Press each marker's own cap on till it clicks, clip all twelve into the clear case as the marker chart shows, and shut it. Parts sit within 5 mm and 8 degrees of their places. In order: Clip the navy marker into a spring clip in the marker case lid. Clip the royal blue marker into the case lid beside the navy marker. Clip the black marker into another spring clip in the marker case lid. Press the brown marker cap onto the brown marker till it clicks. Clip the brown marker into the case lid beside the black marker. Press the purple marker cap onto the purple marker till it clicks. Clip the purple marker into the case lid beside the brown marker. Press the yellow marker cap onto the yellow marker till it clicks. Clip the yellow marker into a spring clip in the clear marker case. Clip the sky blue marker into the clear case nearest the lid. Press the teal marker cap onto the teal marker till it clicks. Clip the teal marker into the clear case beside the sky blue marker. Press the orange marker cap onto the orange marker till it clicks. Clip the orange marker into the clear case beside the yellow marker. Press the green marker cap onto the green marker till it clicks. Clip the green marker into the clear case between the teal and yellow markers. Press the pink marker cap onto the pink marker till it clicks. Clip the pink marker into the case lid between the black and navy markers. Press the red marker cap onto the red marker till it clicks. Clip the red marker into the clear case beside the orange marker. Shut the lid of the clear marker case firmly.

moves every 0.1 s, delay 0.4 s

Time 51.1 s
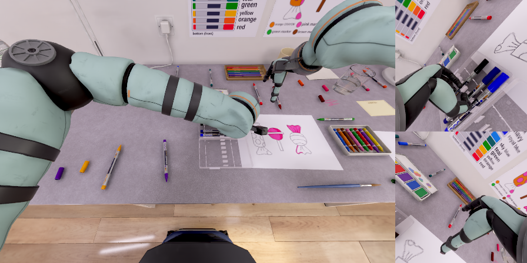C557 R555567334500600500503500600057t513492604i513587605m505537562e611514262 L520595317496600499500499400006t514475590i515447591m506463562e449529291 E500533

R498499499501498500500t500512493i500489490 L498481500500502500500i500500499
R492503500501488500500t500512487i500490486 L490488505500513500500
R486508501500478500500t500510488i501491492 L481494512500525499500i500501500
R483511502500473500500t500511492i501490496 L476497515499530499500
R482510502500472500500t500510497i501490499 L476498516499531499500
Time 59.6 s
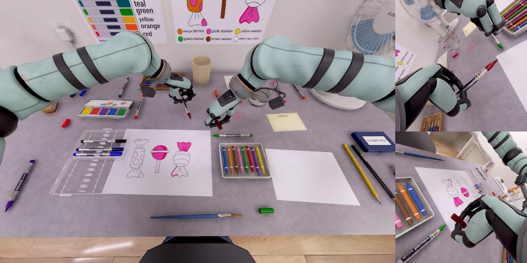C557 R513582308501600501406501467001t515529590i516548591m505537553e598535281 L488582334500600501409500459000t515471589i516454591m506463554e407542284 E500533

hold
R500498500
R497498503500501500500 L503498494500499500500
R494498507 L505499489499499500500
R493498509500502500500 L506499488499499500500
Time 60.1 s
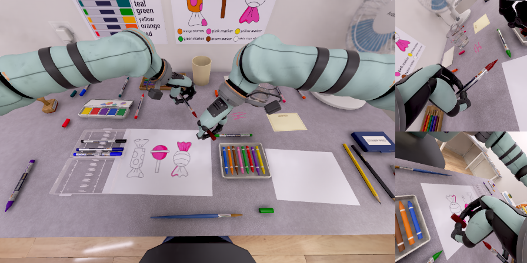C557 R508580299500600500411500454001t515529590i516548591m505538552e594534283 L489580332500600500416500446000t515471589i516454591m506463553e405536283 E500533

R493499509 L506499489499499500500
R496499507501501500500 L505499491
R498498504 L503499494
R497498503 L503498495
R496498504 L504498494
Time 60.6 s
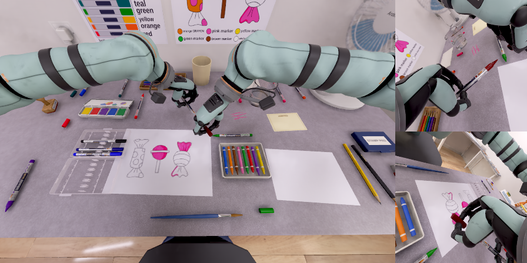C557 R506580303500600500410500456001t515529590i516548591m505538552e592534284 L492580328500600499417500444000t515471589i516454591m506463553e406536283 E500533

R497499505 L504499493
R497499505 L503499493
L502498495
hold
hold
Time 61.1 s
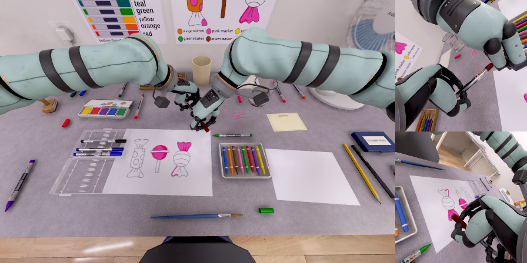C557 R504580306500600500410500456001t515529590i516548591m505538552e589534286 L494580325500600499417500444000t515471589i516454591m506463553e406535283 E500533

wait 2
Rt502512494i502489494m500500501 Lt501489496i502511494
Rt503519488i504483488m500500502 L500499499500499500500t503482490i504517488m500500501
R500498500500502500500t504523484i505480484m500500501 L501499498500495500500t504478486i505520484m500499500
Ri505480485 L501498497500492500500i505520483
R499499500501500500500t503522486i505479485m500500499 L501498497500494500500t504478487i505521483
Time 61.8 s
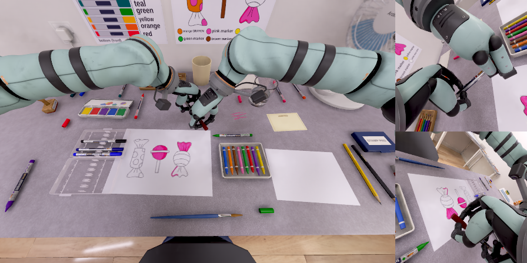C557 R503580307500600500410500456001t515529590i516548591m505538552e588535286 L494580324500600499417500444000t515471589i516454591m506463553e406535283 E500533

R499499501501498500500 L501498497500497500500t504479487m500500499
R499498501500497500500i505479484 L501499497500498500500
R498498502500496500500 L502499496500498500500
R498499502500496500500 L502498496500498500500
R499499502500496500500 L502498495
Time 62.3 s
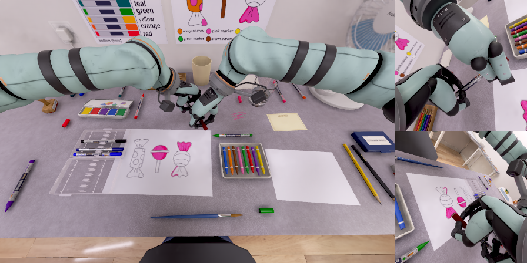C557 R503580307500600501410500457000t516531589i515548591m505538553e588535286 L494580323501600498422500437000t513469589i516454591m506462553e406534283 E500533

R499498502500497500500 L503499495500499500500
R499498502500496500500 L503499495500499500500
R499498502500493500500
R499499502500491500500
hold
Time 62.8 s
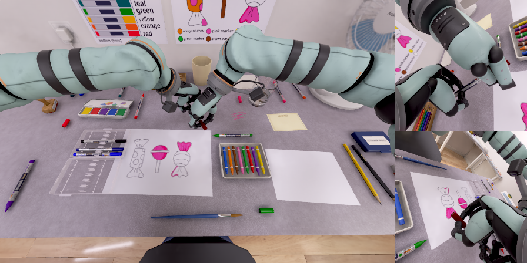C557 R503580308500600501413500451000t517531589i516548592m505538553e586535287 L495580323501600498425499434000t511469589i516454591m506462553e407533283 E500533

R499498501500500500500
R499498501500508500500t499520487i505478482 L502498495501502500500
R499498502500514500500 L502498495501503500500t509480487i506521481
R500498502500513500500 L503499495500504500500
R500498502500507500500
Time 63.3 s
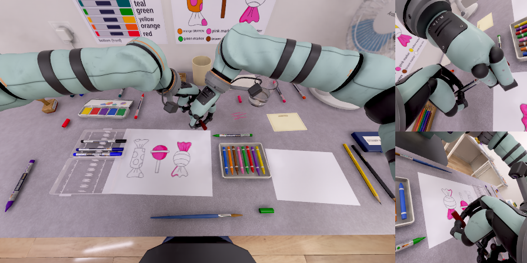C557 R502580308499600501419500442000t518531589i516548592m505538553e583536288 L495580323501600498426499433000t510468589i516454591m506462553e407533283 E500533

R499498502500498500500e495499502 L502499495500500500500
R499498502500492500500 L502499495500497500500
R499498502500494500500 L502498495500497500500
R499498502500498500500
hold
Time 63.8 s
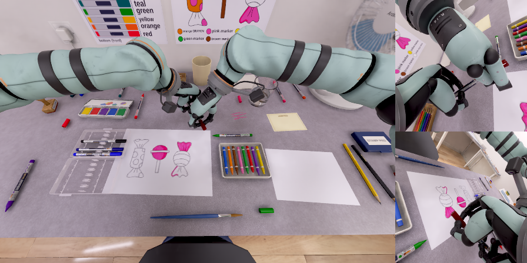C557 R502580308500600501411500455000t518531589i516548592m505538553e587536287 L495580323501600499423500436000t511468589i516454591m506462553e407533283 E500533

R499498501
hold
R500498500500504500500 L501499497500503500500
R502498498500508500500 L500499499500505500500
R503499497499510500500 L500499501501506500500
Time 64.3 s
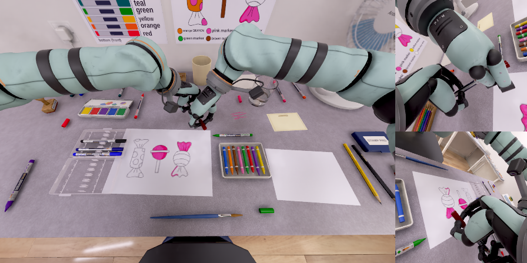C557 R502580308499600501414500448000t518531589i516548592m505538553e585535287 L495579323501600498426499433000t511468589i516454591m506462553e407533283 E500533

R502499496499509500500 L499499501501505500500
R501498497500505500500 L499499501500503500500
R500498498500502500500 L499498500
Lt507479488i506521482
hold
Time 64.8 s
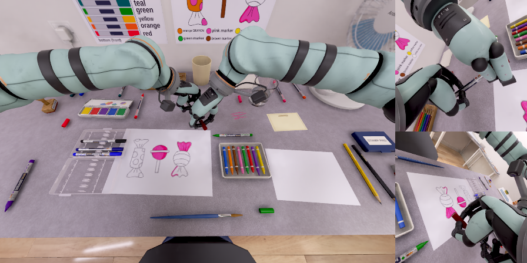C557 R503580307499600501409500458000t515531589i516548592m505538553e588534286 L494580324501600499422500438000t513469589i516454591m506462553e407534283 E500533

hold
R500498500500499500500 L501498498501501500500
L501499498501502500500
R500499500500498500500t504520488i505478481 L501499498500502500500
R500499501 L501498497500502500500
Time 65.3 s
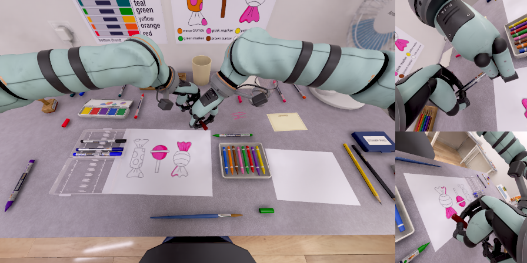C557 R503580307499600501408500461000t513531589i516548592m505538553e589534285 L494580324501600498420500439000t514469589i516454591m506462553e406534283 E500533

R499499501500498499500 L501498497500500500500
R499499501500497500500
R499498501500496500500 L502499497500499500500
R499498501500496500500 L502499496500498500500
R498498502500496500500 L502498496500498500500
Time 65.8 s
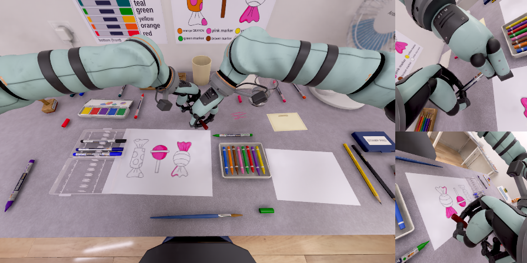C557 R503580307500600501409500459000t513531589i516547592m505538553e589534286 L494579323501600499419500442000t514469589i516454591m506462553e406534283 E500533

R498499502500496500500 L502498495500498500500
R498499502500496500500 L503499495500498500500
R499498502501496500500 L503499495
R499498502501493500500 L503499495500499500500
R499498502500491499500
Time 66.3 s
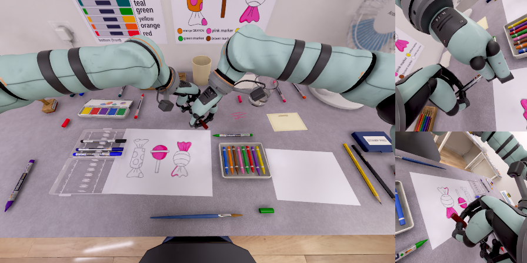C557 R503580308499600500412500452000t514531589i516547591m505538553e587535287 L494579323501600499421500439000t513469589i516454591m506462553e406534283 E500533

R498498502500494499500
R498498501500500500500
R499498501500508500500 L503498495500502500500
R500498501499514500500 L503498495500504500500
R500498502499512500500e505497498 L503498496501504500500
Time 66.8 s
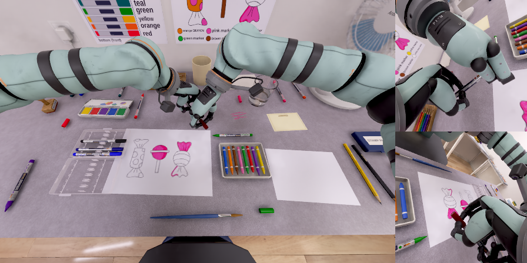C557 R503580308500600501419500442000t517531589i516547591m505538553e584536288 L495580323501600498422500437000t513469589i516454591m506462553e406534283 E500533

R499499502500507500500
R499499502500499500500 L502499495500499500500
R499497502500492500500 L502499495500496500500
R499497501500493500500
hold
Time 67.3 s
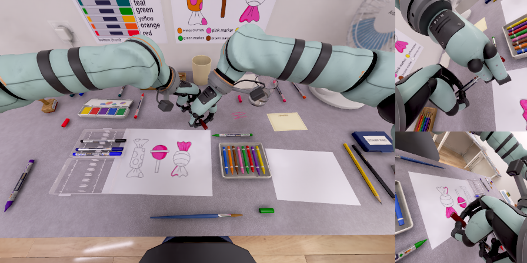C557 R503579308500600501411500455000t516531589i516547591m505538553e586535287 L495579323501600499420500441000t513469589i516454591m506462553e406534283 E500533

hold
R500499500500505500500 L501498497500502500500
R501499498500509500500 L500498499500504500500e502500501
R502498497500509500500 L500499501500505500500
R502498497500509500500 L499499502501505500500
